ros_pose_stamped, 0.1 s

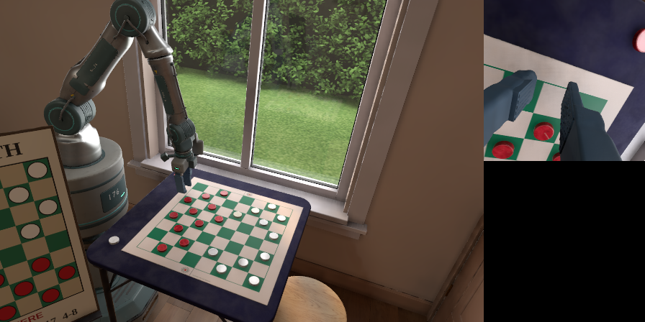R 400 121 754, 0 15 -99, 1 99 15, 33. Base. Camera 856 -853 1484, -21 84 -50, 96 28 7
pose: {position: {x: 0.4004, y: 0.1210, z: 0.7538}, orientation: {x: -0.005, y: -0.997, z: -0.076, w: 0.002}}
gripper: {position: 0.0327}
base: {forward: 0.0000, left: 0.0000, turn_left: 0.000}

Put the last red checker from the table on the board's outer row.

pose: {position: {x: 0.3726, y: 0.1529, z: 0.7554}, orientation: {x: 0.074, y: -0.993, z: -0.088, w: 0.011}}
